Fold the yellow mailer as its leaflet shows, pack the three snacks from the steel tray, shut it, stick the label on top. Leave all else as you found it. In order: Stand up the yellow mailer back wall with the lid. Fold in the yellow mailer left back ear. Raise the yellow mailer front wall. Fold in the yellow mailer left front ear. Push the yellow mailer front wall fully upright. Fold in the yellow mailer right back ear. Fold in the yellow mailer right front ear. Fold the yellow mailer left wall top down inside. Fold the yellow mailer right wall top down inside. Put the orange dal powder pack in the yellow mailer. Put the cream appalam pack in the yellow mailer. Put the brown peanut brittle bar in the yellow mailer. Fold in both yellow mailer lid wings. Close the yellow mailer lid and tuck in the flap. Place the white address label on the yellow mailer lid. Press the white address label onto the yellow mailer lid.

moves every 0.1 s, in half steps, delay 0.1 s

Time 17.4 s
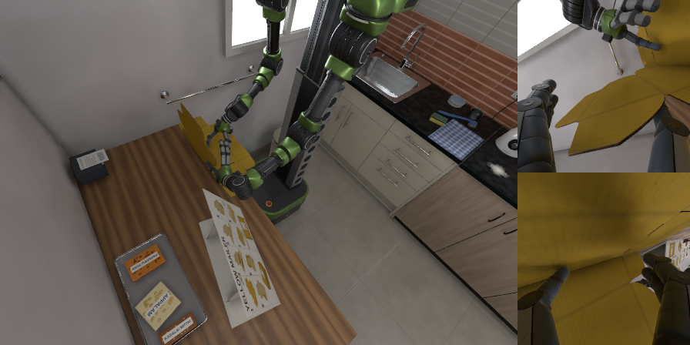C555 R469740452479555419584469456106t500440647i512563647m488563647e536682562 L474709418461490591453588490126t500576645i512426647m488426647e565680427

Rt500490498 L553528547522514472500t500495502
Rt500490497 L546540545520508477500
Rt500489497 L531534532513504484500
L511516514
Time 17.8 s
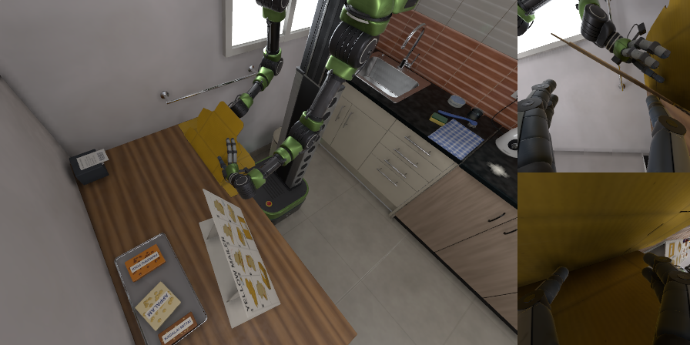C555 R469740452479555419584468456107t500439646i512563647m488563647e536682562 L483714426466484593466594504126t500571647i512426647m488426647e567682430

Rt500489497 L487488490495500504500t500501500
Rt500489497 L467468472488500514500t500503499
Rt500488497 L451462458482494522500t500504499
L441472452479486525500t500504498
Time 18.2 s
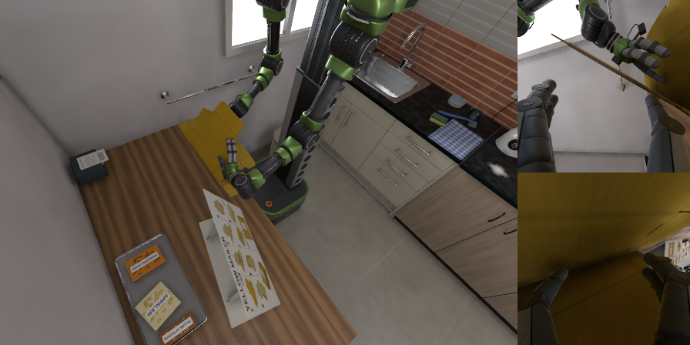C555 R469740452479555419584468457108t500438646i512563647m488563647e536682562 L482712424467485593463593502126t500571647i512426647m488426647e567681430

L438494452476476527500t500504498
Rt500487497 L437514456477468526500
Rt500487496 L435536460479460522500t500502499
L435546467484456515500
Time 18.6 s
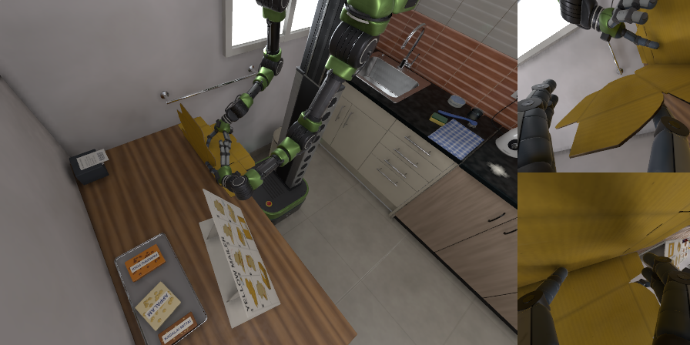C555 R469740452479555419584468457108t500438646i512563647m488563647e536682562 L471711416456491590450585484126t500576645i512426647m488426647e564680427

Rt500487496 L452540479492466509500
Rt500487496 Lt500499500
Rt500486496 L490508498498492501500t500499501
hold
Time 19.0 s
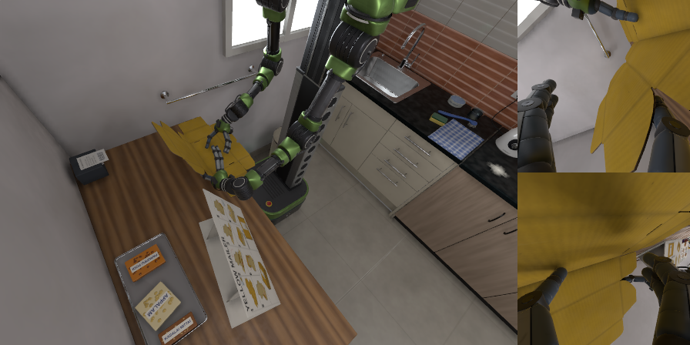C555 R469740452479555419584468457109t500437646i512563647m488563647e536682562 L464717412442493581449581471126t500576645i512426647m488426647e565681428

hold
L522512480490506490500
Rt500485496 L546526461482510481500
L564544459480504475500
